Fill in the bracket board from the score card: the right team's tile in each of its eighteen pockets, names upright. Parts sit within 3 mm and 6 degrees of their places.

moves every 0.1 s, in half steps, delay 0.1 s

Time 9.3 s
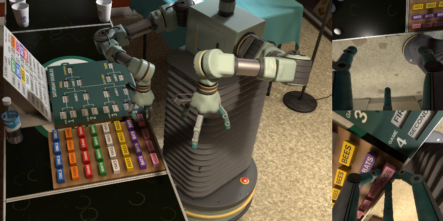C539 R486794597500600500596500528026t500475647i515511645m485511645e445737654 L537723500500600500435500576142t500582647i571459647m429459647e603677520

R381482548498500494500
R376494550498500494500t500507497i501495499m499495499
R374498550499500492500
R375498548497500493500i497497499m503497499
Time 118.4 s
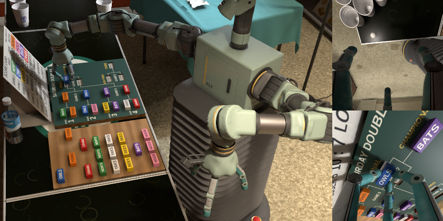C539 R396796664512599496595489528025t500475647i515511645m485511645e458724672 L542722438500600500435500576142t500582647i571459647m429459647e609677458

hold
Ri501495500m500494499
hold
hold
R504496499
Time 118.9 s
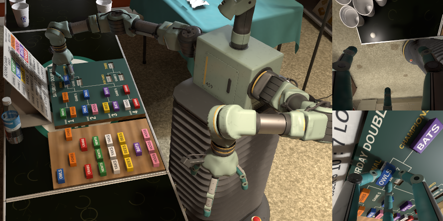C539 R396796664512599497595489528026t500475647i516511645m485511645e458725672 L542722438500600500435500576142t500582647i571459647m429459647e609677458

R503496497
hold
R504496499
hold
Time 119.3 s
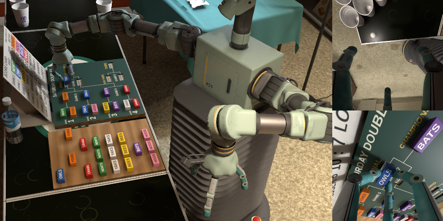C539 R396796663512599497595489528026t500475647i516511646m485511645e458725672 L542722438500600500435500576142t500582647i571459647m429459647e609677458

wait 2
R504500499499502503500
R505504496500502506500
R505506496500502506500
R503504497
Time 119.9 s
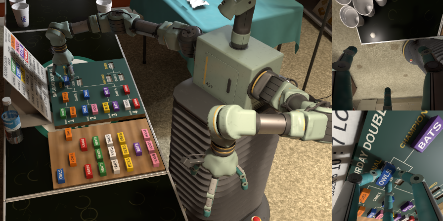C539 R396797663511599497596490527026t500475647i516511646m485511645e459725673 L542722438500600500435500576142t500582647i571459647m429459647e609677458

R500502500
R497500503
R499502503500500506500
R504504500503500514500t500507497i501497499m500496499
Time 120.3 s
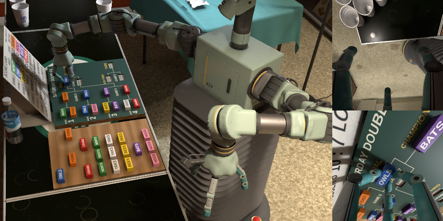C539 R395798663509599496596492527026t500475647i516511646m485511645e459725674 L542722438500600500435500576142t500582647i571459647m429459647e609677458

R511506500504500522500t500502499i500499500m500499500
R512508498505500524500t500499500i501500500m499500500
R510506498503500518500t500498500i502501500m498501500
Rt500497500i504501500m497501500
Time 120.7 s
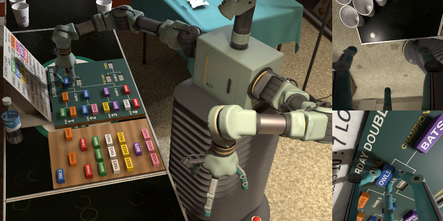C539 R396799663499600499596502527027t500474647i516512645m485512645e463723680 L542722438500600500435500576142t500582647i571459647m429459647e609677458

Rt500496500i505502500m496502500
Rt500495500i508503501m492503501
Rt500498499m492503501
Ri506502501m491502501
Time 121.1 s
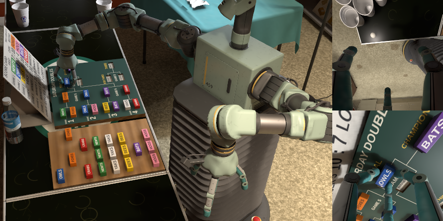C539 R396800663495600499596505527039t500469647i522514646m479514645e465722682 L542722438500600500435500576142t500582647i571459647m429459647e609677458

R502492499t500501500m493502501
R502476499i504501501m494502501
R508456493i502501500
R530452467i500500501m501500500
